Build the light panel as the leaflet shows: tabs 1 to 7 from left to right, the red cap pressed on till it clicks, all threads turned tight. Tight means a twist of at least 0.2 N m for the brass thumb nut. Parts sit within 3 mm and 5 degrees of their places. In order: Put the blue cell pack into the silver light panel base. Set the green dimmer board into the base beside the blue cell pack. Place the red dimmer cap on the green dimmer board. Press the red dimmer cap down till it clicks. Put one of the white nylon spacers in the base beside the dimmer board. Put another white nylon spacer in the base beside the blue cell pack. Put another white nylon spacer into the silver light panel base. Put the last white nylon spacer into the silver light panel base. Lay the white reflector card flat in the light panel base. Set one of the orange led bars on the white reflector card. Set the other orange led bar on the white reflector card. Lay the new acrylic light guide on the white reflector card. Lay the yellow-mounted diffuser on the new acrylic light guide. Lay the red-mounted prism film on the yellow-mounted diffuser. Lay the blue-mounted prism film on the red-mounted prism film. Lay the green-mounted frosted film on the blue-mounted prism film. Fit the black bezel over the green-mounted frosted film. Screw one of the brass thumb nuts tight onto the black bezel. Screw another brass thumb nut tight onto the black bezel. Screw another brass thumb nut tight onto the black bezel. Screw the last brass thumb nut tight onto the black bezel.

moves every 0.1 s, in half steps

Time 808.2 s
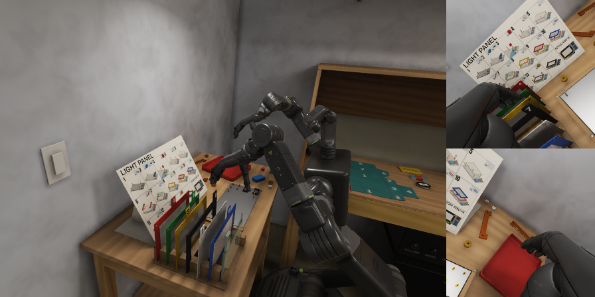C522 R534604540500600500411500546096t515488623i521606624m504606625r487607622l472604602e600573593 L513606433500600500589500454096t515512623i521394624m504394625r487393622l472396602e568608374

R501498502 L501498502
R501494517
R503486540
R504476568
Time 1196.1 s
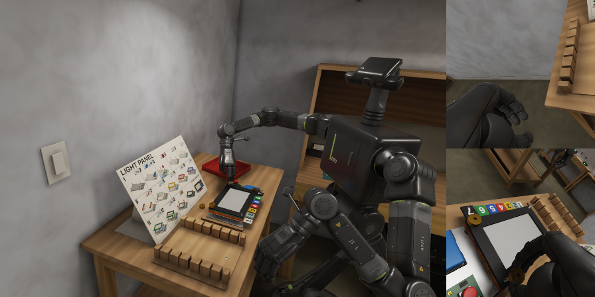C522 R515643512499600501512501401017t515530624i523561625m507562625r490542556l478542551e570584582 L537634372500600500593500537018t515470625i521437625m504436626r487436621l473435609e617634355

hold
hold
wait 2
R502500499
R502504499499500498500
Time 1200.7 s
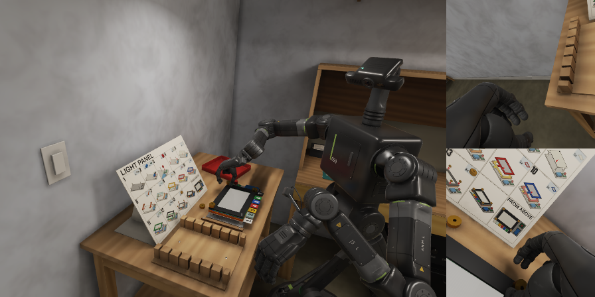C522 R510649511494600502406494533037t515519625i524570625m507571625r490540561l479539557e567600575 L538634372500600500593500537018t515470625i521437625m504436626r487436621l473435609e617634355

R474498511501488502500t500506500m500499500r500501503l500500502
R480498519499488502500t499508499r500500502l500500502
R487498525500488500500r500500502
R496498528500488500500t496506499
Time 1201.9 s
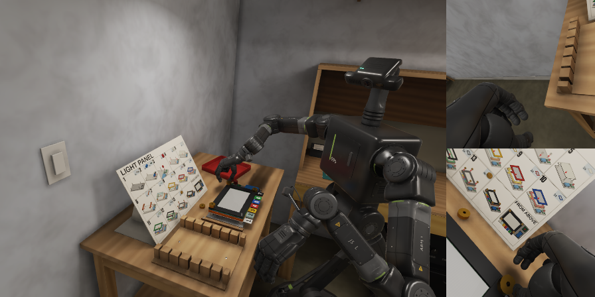C522 R511649515493600501401493508029t507526623i524570625m507570625r490540566l478539559e575596584 L537634372500600500593500537018t515470625i521437625m504436626r487436621l473435609e616634355

R503500466498486499500t508492502
R492500469498488499500t510498501
R482498474500488500500t511503501
R475498485500488500500t509507500
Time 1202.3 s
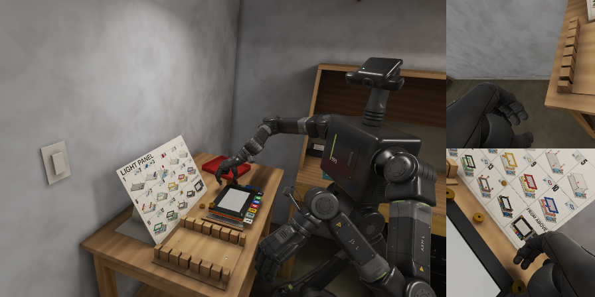C522 R511649510493600500400493499042t514513625i524570625m507570625r490540566l478539559e573596582 L538634372500600500593500537018t515470625i521437625m504436626r487436621l473435609e616634355

R474498497500488500500t505511499
R477498508500488500500t501511499
R483498516499486502500t499508499
R490498522499486502500t496506499
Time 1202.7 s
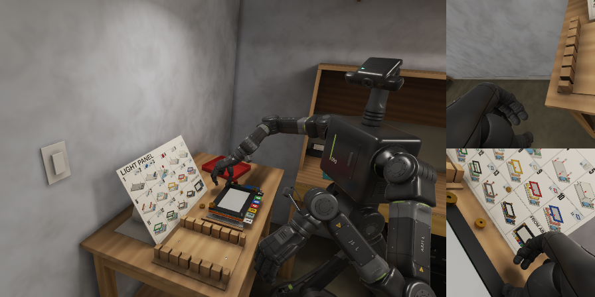C522 R507649509493600499401493491032t522523625i524570625m507570625r490540566l478539559e573596582 L537634372500600500593500537018t515470625i521437625m504436626r487436621l473435609e616634354

R501500525500486500500t495503499
R510500524500488500500t493500500
R517500519500488500500t493497501
R525502513500486500500t493494501
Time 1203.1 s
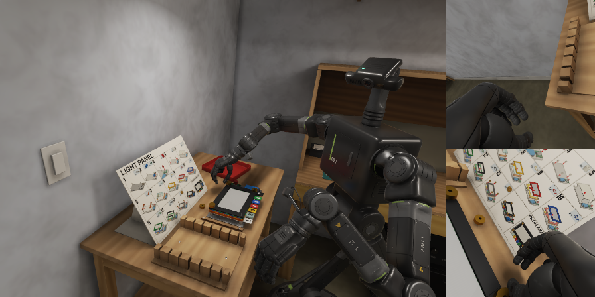C522 R507649514492600498402492482023t517532623i524570625m507570625r490540566l478539559e577594586 L537634372500600500593500537018t515470625i521437625m504436626r487436621l473435609e616634354

R530502504501486498500t495492501
R531502494501486498500t497490502
R528502483501486498500t500488502
R522502481t503489502
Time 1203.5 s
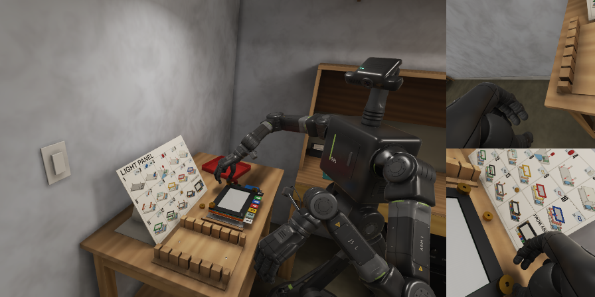C522 R511649514493600499404492473028t508527623i524570625m507570625r490540566l478539559e579593588 L537634372500600500593500537018t515470625i521437625m504436626r487436621l473435609e616634355

R517502484498494499500t506491502
Rt509496501
R504498495t510500501
R501498496t508503500
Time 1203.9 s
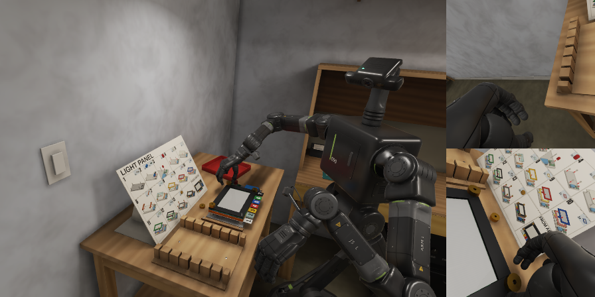C522 R513650512493600498405492471039t514516625i524570625m507570625r490540566l478539559e580593588 L538634372500600500593500537018t515470625i521437625m504436626r487436621l473435609e616634355

R499498496t505506500
R499498487500496500500t503507499
R500498479500490500500t502509499
R492498475500488500500t502510499e482494489
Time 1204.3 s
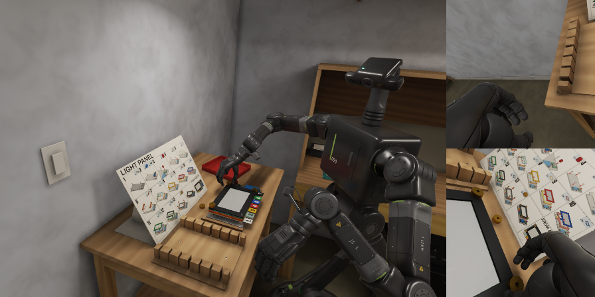C522 R513650510493600498406493468039t517516625i524570625m507570625r490540566l478539559e579593587 L538634372500600500593500537018t515470625i521437625m504436626r487436621l473435609e616634354

R484498477500486500500t501511499e481496486
R478498483500486500500t500512498
R475498493500486500500t498511498
R476498504500488500500t496508498
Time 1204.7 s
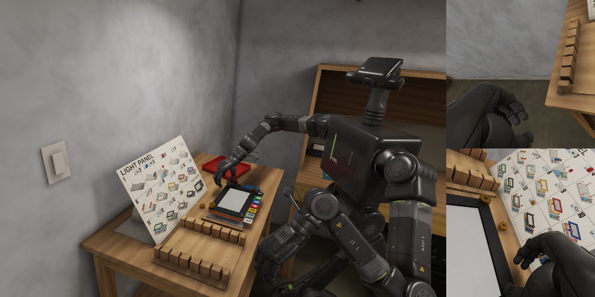C522 R510650507494600497408493461031t520524624i524570625m507570625r490540566l478539559e576593585 L538634372500600500593500537018t515470625i521437625m504436626r487436621l473435609e617634354

R480500513500488500500t495504499
R490500520500488500500t496499500
R498498522500486500500t497497501
R507498521499486502500t498495501
